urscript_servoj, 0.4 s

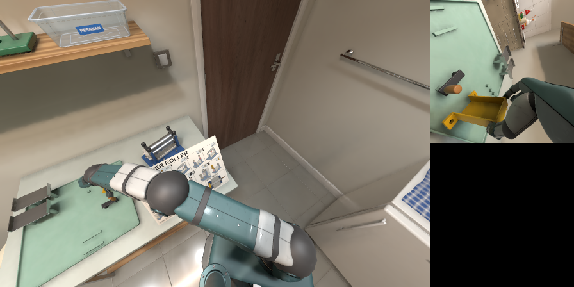R joints -83 62 57 14 -46, 167 789 144, 46 25 -85, -47 88 0, 35, tips 16 14 124, 15 85 125, 7 44 67. Torso joints 660. Base. Camera 12 190 803, 59 13 -80, 21 -98 0
servoj([-1.4534, 1.0877, 0.9867, 0.2408, -0.8014])
rq_move(162)
set_thumb([0.016, 0.014, 0.124])
set_index([0.015, 0.085, 0.125])
set_middle([0.007, 0.044, 0.067])
set_torso([0.660])
set_base([0.000, 0.000, 0.0000])

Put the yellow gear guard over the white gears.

servoj([-1.4811, 0.8909, 1.1318, 0.2908, -0.8025])
rq_move(201)
set_thumb([0.016, 0.025, 0.123])
set_index([0.016, 0.074, 0.126])
set_middle([0.007, 0.044, 0.064])
set_base([0.000, 0.000, 0.0005])
